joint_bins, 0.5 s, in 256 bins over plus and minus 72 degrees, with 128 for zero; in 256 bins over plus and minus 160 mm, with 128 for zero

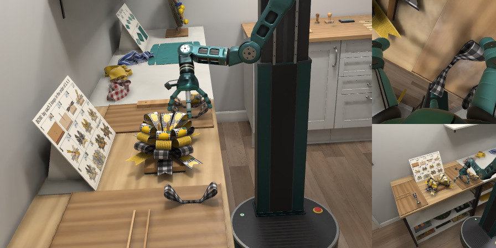R joints 103 23 72 50 -103 86, 94 -420 921, 17 0 -99, -99 1 -17, 148, tips 0 -95 144, 84 49 145, -85 49 145. Torso joints 812. Base. Camera 1732 -389 1633, -91 -3 -42, 0 100 -7

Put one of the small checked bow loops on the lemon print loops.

128 128 135 129 124 133 255 128 128 128 128 128 128 128 128 128 128 128 128 128
